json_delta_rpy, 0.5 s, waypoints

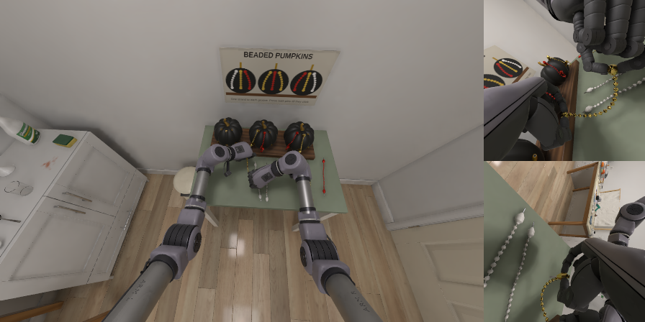R 542 -46 902, 52 50 -69, -78 61 -14, 1, tips 14 34 108, 22 56 109, 5 45 63, -12 43 56, -28 40 51. L 649 -25 896, 33 -15 -93, -32 91 -26, 1, tips 15 -35 108, 22 -56 110, 5 -45 63, -12 -43 56, -28 -40 50. Base. Head 0 60. Camera 227 0 1592, 50 0 -87, 0 -100 0

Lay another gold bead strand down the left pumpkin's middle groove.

{"right": {"position": {"x": 17.1, "y": -26.0, "z": 33.7}, "rotation": {"roll": -9.5, "pitch": -24.4, "yaw": 22.2}, "grip": 0.00, "thumb": {"thumb_x": 1.7, "thumb_y": 5.7, "thumb_z": -2.4}, "index": {"index_x": -0.5, "index_y": -5.7, "index_z": -3.0}, "middle": {"middle_x": 0.0, "middle_y": -0.4, "middle_z": 0.3}, "ring": {"ring_x": 0.2, "ring_y": -0.4, "ring_z": 0.3}, "little": {"little_x": 0.2, "little_y": 0.1, "little_z": -0.1}}, "left": {"position": {"x": -17.2, "y": -38.2, "z": 71.5}, "rotation": {"roll": -11.4, "pitch": 22.5, "yaw": -1.5}, "grip": 0.00, "thumb": {"thumb_x": 1.9, "thumb_y": -6.1, "thumb_z": -2.5}, "index": {"index_x": 0.0, "index_y": 5.8, "index_z": -3.1}, "middle": {"middle_x": 0.0, "middle_y": 0.5, "middle_z": 0.3}, "ring": {"ring_x": 0.2, "ring_y": 0.7, "ring_z": 0.8}, "little": {"little_x": 0.3, "little_y": 0.1, "little_z": 0.2}}, "base": {"forward": 0.1, "left": 0.1, "turn_left": 0.0}}
